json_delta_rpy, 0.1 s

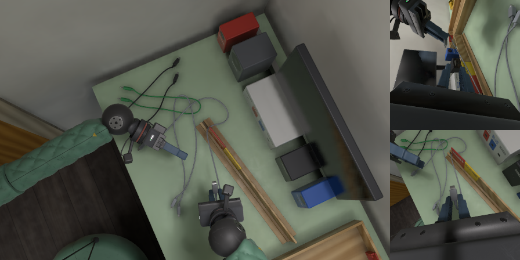R 631 -259 979, 41 26 -87, 54 -84 0, 15. L 691 -125 965, -4 -97 -25, 8 24 -97, 21. Base. Camera 597 -188 2133, 15 5 -99, 43 -90 2

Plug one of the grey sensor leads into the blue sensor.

{"right": {"position": {"x": 4.2, "y": -15.7, "z": 0.1}, "rotation": {"roll": 0.1, "pitch": 0.1, "yaw": -3.8}, "grip": 0.00}, "left": {"position": {"x": 13.1, "y": 8.1, "z": -2.1}, "rotation": {"roll": 3.8, "pitch": -1.4, "yaw": 0.6}}}
